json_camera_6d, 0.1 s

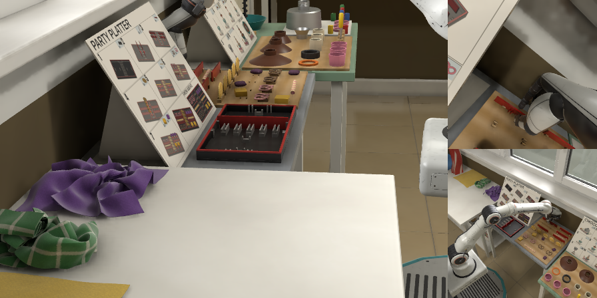R -153 -177 1885, 4 93 36, -98 -3 17, 5, tips 21 47 176, 22 86 178, 9 62 105, -14 57 94, -30 55 85. Base. Camera 1266, -4 -93 -35
{"arm": {"position": [-0.153, -0.177, 1.885], "rotation": [-0.174, 0.359, -0.917, -0.984, -0.029, 0.175], "gripper": 0.005, "thumb": [0.021, 0.047, 0.176], "index": [0.022, 0.086, 0.178], "middle": [0.009, 0.062, 0.105], "ring": [-0.014, 0.057, 0.094], "little": [-0.030, 0.055, 0.085]}, "base": [0.000, 0.000, 0.000]}

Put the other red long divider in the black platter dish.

{"arm": {"position": [-0.153, -0.177, 1.885], "rotation": [-0.174, 0.359, -0.917, -0.984, -0.029, 0.175], "gripper": 0.000, "thumb": [0.021, 0.051, 0.176], "index": [0.022, 0.082, 0.178], "middle": [0.009, 0.062, 0.106], "ring": [-0.014, 0.057, 0.093], "little": [-0.030, 0.055, 0.085]}, "base": [0.000, 0.000, 0.000]}
